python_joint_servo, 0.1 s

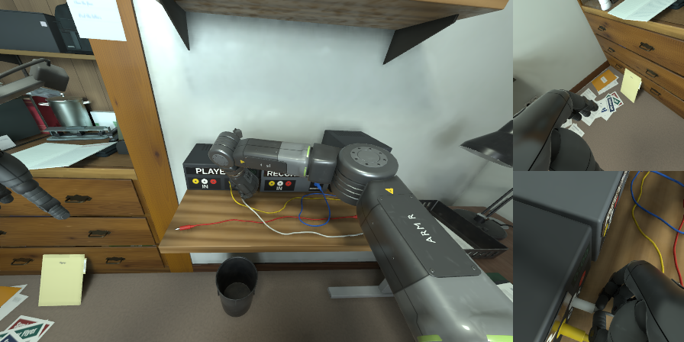R joints 113 22 -102 75 -100 95 -9, 642 -157 30, 50 21 -84, -27 -88 -38, 0, tips 16 38 106, 19 53 108, 7 45 63, -10 42 56, -22 41 51. L joints 153 40 -113 111 -85 102 -59, 464 228 205, 15 -9 -98, -50 -86 0, 96, tips 15 12 123, 21 -106 124, 4 -106 125, -13 -107 122, -28 -104 102. Torso joints 181. Base. Head -20 22. Camera 160 -28 407, 80 -32 -51, -33 -94 6
right.servo_j([1.972, 0.381, -1.786, 1.312, -1.750, 1.653, -0.162])
right.gripper.move(0.000)
right.move_thumb(0.016, 0.038, 0.106)
right.move_index(0.019, 0.053, 0.108)
right.move_middle(0.007, 0.045, 0.063)
right.move_ring(-0.010, 0.042, 0.056)
right.move_little(-0.022, 0.041, 0.051)
left.servo_j([2.666, 0.702, -1.969, 1.933, -1.489, 1.785, -1.022])
left.gripper.move(0.096)
left.move_thumb(0.015, 0.012, 0.123)
left.move_index(0.021, -0.106, 0.124)
left.move_middle(0.004, -0.106, 0.125)
left.move_ring(-0.013, -0.107, 0.122)
left.move_little(-0.028, -0.104, 0.102)
torso.move(0.181)
base.move(0.000, 0.000, 0.000)
head.move(-0.346, 0.383)

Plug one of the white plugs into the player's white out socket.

right.servo_j([1.961, 0.372, -1.790, 1.237, -1.764, 1.631, -0.211])
right.move_thumb(0.020, 0.056, 0.095)
right.move_index(0.023, 0.036, 0.096)
right.move_middle(0.007, 0.044, 0.064)
right.move_ring(-0.011, 0.042, 0.056)
right.move_little(-0.021, 0.041, 0.051)
left.servo_j([2.660, 0.694, -1.971, 1.924, -1.491, 1.783, -1.025])
